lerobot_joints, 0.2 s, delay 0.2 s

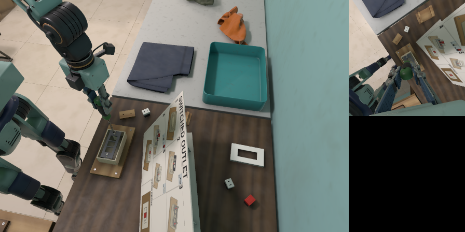R joints -55 28 -53 120 32 48 89, 425 78 1041, -1 1 -100, 96 -28 -2, 31. Torso joints 455. Base. Camera 723 -289 1601, -11 54 -83, 98 18 -1
{"j1.pos": -55.3, "j2.pos": 28.1, "j3.pos": -53.5, "j4.pos": 119.8, "j5.pos": 31.8, "j6.pos": 48.0, "j7.pos": 88.8, "grip.pos": 22, "t1.pos": 455.1, "forward.pos": 0.0, "left.pos": 0.0, "turn_left.pos": 0.0}

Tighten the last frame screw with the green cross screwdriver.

{"j1.pos": -46.5, "j2.pos": 23.8, "j3.pos": -41.6, "j4.pos": 119.6, "j5.pos": 22.6, "j6.pos": 45.1, "j7.pos": 42.4, "grip.pos": 15, "t1.pos": 455.9, "forward.pos": 0.2, "left.pos": 0.1, "turn_left.pos": 0.0}
